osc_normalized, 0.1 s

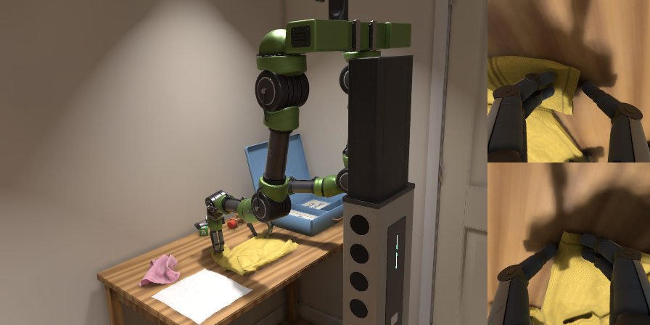R 494 -107 18, 0 0 -100, -90 -43 0, 34, tips 0 -26 146, 12 25 147, -12 25 147. L 545 114 18, 0 0 -100, 90 -44 0, 38, tips 0 28 145, 12 -28 147, -12 -27 147. Base. Camera -714 1196 782, 68 -69 -24, -72 -69 -5

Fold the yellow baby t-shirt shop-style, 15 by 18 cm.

[0.000, 0.000, 0.000, 0.000, 0.000, 0.000, 0.47, 0.000, 0.000, 0.000, 0.000, 0.008, -0.002, 0.000, 0.000, 0.000, 0.000, 0.000, 0.000, 0.000, 0.000, 0.000, 0.40, 0.000, 0.000, 0.000, 0.000, 0.000, 0.000, 0.000, 0.000, 0.000, 0.000, 0.000, 0.000]
